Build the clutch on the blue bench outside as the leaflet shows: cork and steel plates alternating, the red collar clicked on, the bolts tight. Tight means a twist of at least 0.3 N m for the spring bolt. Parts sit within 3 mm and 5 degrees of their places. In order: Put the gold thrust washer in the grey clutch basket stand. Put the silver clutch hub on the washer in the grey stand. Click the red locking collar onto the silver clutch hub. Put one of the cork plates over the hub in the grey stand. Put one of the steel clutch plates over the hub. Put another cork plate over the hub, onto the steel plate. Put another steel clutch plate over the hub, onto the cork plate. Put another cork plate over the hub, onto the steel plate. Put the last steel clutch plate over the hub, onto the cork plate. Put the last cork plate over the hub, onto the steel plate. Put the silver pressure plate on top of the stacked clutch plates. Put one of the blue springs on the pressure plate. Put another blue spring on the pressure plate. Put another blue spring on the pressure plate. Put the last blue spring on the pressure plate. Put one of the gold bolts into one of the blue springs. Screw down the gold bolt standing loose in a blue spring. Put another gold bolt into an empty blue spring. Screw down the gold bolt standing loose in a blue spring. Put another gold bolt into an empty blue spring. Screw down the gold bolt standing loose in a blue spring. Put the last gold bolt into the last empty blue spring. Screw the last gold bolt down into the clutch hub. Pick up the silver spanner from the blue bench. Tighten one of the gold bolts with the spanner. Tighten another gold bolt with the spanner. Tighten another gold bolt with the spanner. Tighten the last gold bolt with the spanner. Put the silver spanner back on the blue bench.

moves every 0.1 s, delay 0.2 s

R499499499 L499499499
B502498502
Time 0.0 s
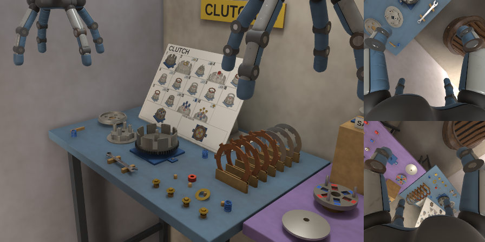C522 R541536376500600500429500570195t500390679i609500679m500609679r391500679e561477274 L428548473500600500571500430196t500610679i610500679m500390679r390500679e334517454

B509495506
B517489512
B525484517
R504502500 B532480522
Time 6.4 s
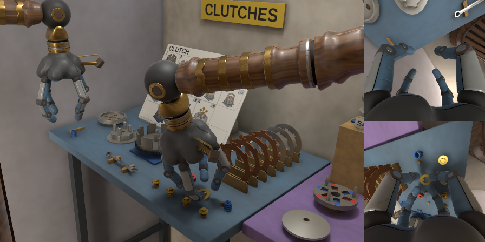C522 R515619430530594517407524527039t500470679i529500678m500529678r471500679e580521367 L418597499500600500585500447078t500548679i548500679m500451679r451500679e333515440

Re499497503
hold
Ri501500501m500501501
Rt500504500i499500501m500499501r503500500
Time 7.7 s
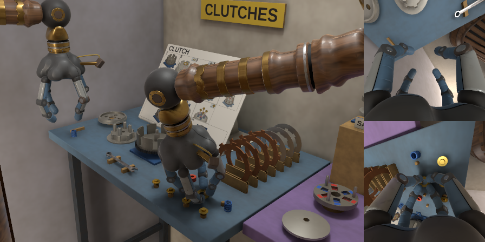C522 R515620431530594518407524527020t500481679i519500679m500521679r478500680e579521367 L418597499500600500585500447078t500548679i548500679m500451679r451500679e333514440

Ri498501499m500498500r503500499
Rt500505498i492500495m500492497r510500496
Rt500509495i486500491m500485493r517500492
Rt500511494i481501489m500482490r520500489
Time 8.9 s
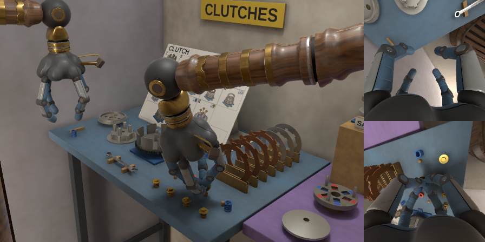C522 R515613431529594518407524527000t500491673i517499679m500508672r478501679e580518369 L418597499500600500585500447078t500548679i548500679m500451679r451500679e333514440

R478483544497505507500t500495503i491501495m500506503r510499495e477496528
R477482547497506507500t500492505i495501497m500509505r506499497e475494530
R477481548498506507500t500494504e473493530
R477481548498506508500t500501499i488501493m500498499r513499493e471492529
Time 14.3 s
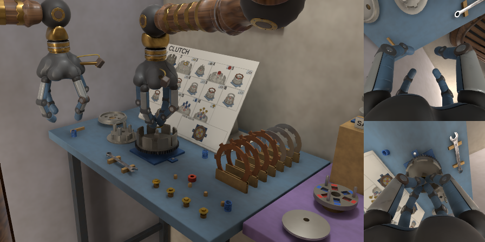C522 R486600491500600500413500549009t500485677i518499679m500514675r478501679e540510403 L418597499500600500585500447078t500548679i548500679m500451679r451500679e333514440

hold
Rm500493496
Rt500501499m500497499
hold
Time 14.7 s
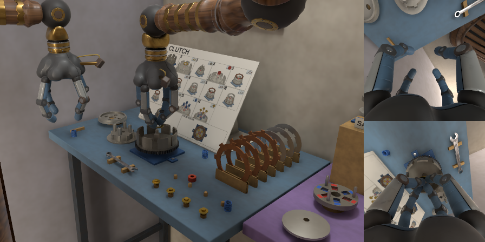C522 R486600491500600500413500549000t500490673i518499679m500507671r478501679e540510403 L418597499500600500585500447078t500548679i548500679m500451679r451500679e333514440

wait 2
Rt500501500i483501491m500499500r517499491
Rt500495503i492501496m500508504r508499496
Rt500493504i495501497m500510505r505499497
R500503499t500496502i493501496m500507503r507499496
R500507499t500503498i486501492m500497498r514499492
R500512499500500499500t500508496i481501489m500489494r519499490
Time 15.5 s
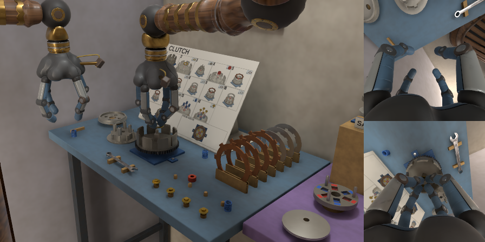C522 R486600491500600500413500549011t500484677i518499679m500515675r478501679e540510403 L418597499500600500585500447078t500548679i548500679m500451679r451500679e333514440

R500515498
R499515498500500500500m500494497
R500514498t500499500i484501491m500501501r517499491
R502518497t500502498i481501489m500500501r519499489
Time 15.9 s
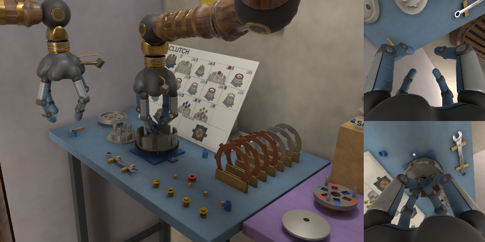C522 R486605491501600499413501549000t500490674i518499679m500505669r478501679e537512403 L418597499500600500585500447078t500548679i548500679m500451679r451500679e333514440

R502521497
R502520497t500504499m500503505
Rm500507508
hold
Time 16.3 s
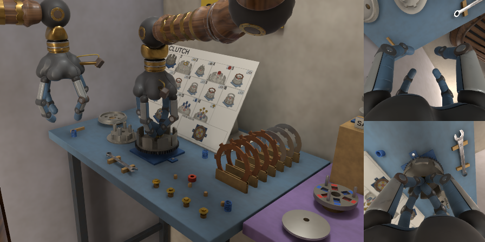C522 R485608491501600500413501549000t500486675i518498679m500496660r478500679e535513403 L418597499500600500585500447078t500548679i548500679m500451679r451500679e333514440

hold
R501502496m500514513e500498502
R500493497r519499490
R499485498t500508495m500512512
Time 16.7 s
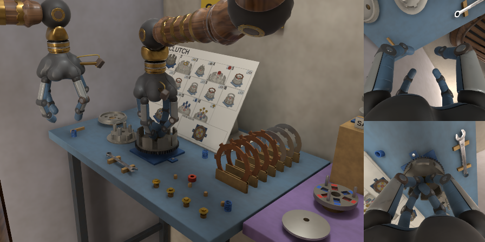C522 R486608491501600499413501549000t500485677i518500679m500495660r478501679e536512404 L418597499500600500585500447078t500548679i548500679m500451679r451500679e333515440

R499478498m500510509
R500480497m500503503
R500486497t500503498
R501493498m500499500
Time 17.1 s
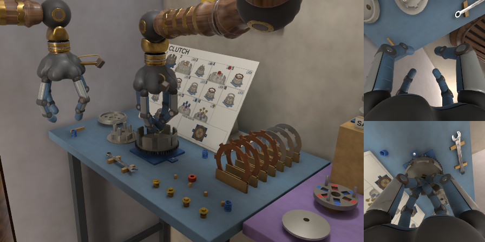C522 R486601491501600499413501549000t500489674i518499679m500505670r478501679e539510404 L418597499500600500585500447078t500548679i548500679m500451679r451500679e333514440

hold
hold
hold
hold
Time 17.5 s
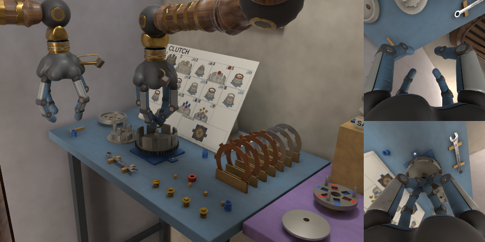C522 R486600491501600499413501549000t500489674i518499679m500505670r478501679e540510404 L418597499500600500585500447078t500548679i548500679m500451679r451500679e333514440

Rt500497502i490501495m500508505r510499495
Rt500494503i494501497m500512506r505499497
Rm500511506
Rt500501499i488500494m500501500r511499494
Rt500507496i482500490m500491495r518499491
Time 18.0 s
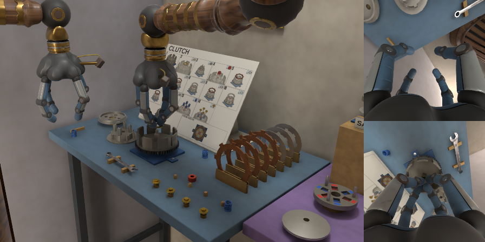C522 R486600491501600499413501549008t500485676i518500679m500513675r478501679e540510404 L418597499500600500585500447078t500548679i548500679m500451679r451500679e333514440

R500500498t500508496i481500489m500489493r519499490
R501504498i481501489
R501509499t500502499m500497498
R501513499
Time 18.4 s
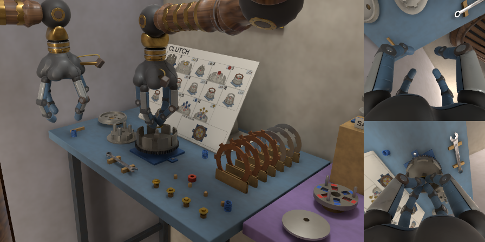C522 R486600491501600499413501549000t500491673i518499679m500507671r478501679e539510404 L418597499500600500585500447078t500548679i548500679m500451679r451500679e333514440

R500515498
R500516498
R501515498t500500499i483501490m500500501r517499491
R502519497t500502499i481501489m500500502r519499490
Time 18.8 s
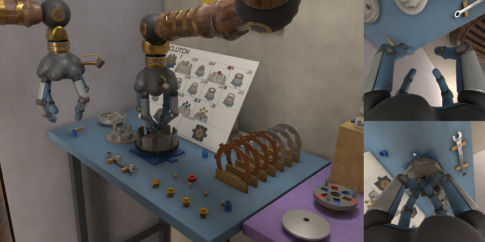C522 R486606491500600499413501549000t500490674i518499679m500505669r478501679e537512403 L418597499500600500585500447078t500548679i548500679m500451679r451500679e333514440

R502521497
Rm500504506
Rm500508509
hold
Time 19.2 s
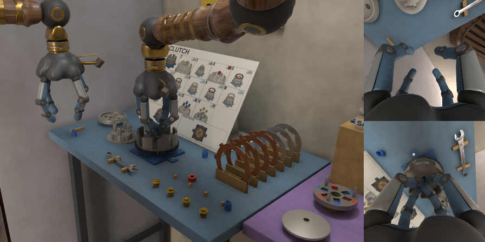C522 R486608491501600500413501549000t500486676i518498679m500496661r479500679e535513403 L418597499500600500585500447078t500548679i548500679m500451679r451500679e333515440

Rm500513513
hold
R501508496e498500501
R501499496
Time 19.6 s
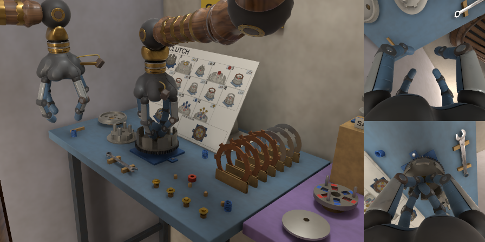C522 R486609491501600499413501549000t500484677i518499680m500493659r479501679e535513403 L418597499500600500585500447078t500548679i548500679m500451679r451500679e333515440

R501490497
R500482498m500512511
R500478498m500508507
R500482497m500502501
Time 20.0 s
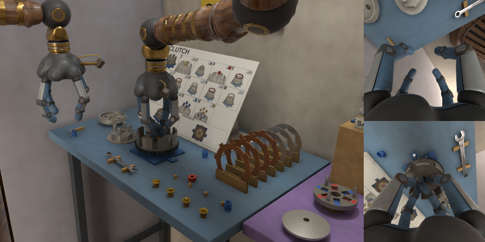C522 R486606491501600499413501549000t500487676i518500680m500501668r479501679e538511404 L418597499500600500585500447078t500548679i548500679m500451679r451500679e333515440

R500488498
hold
hold
hold
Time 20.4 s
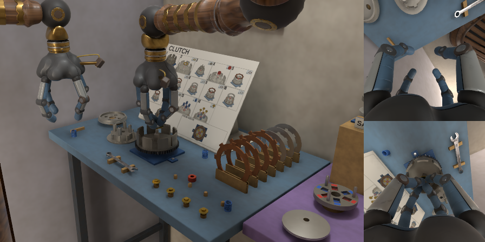C522 R486600491501600499413501549000t500489675i518499680m500505670r479501679e540510404 L418597499500600500585500447078t500548679i548500679m500451679r451500679e333515440

Rt500499501i487501493m500506504r512499494
Rt500494503i494501497m500512507r505499497
Rt500495502i493501496m500510506r506499497
Rt500501499i486501492m500499499r513499493
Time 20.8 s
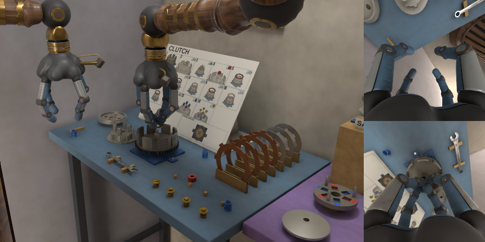C522 R486600491501600499413501549000t500488675i518499680m500508672r479501679e540510404 L418597499500600500585500447078t500548679i548500679m500451679r451500679e333515440

R500499498t500508496i481501489m500490494r519499490
hold
Rt500504498
hold
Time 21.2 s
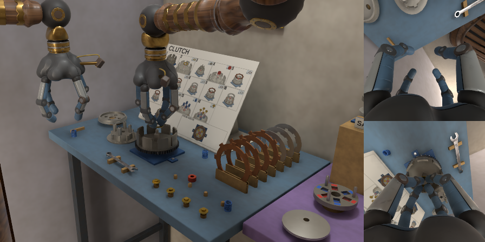C522 R486600491501600499413501549000t500490674i518499679m500508672r479501679e540510404 L418597499500600500585500447078t500548679i548500679m500451679r451500679e333515440

Rt500495502i490501495m500506503r510499495
R500503498501500501500t500492503i494501497m500510505r505499497
R500508498t500493503m500509505
R501513498501500501500t500501500i488501494m500500501r511499494
R501515498t500508497i482501490m500490495r518499491
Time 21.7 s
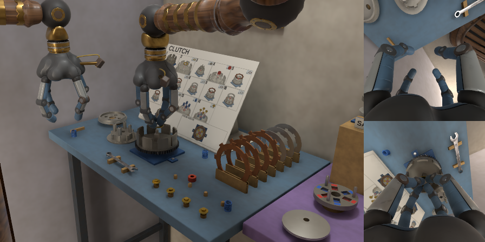C522 R486601491500600500413500549009t500485676i518499679m500514675r479501679e540511403 L418597499500600500585500447078t500548679i548500679m500451679r451500679e333515440

R500516498t500508496i481501489m500488494r519499490
R500514498m500492495e490501502
R501515498m500496498
R501518498m499496498
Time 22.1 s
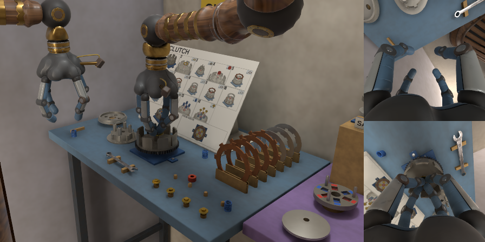C522 R486606491499600500413499549000t500489674i518499679m501509672r479501679e538512403 L418597499500600500585500447078t500548679i548500679m500451679r451500679e333514440

R502516498i481501489
hold
hold
R500500499
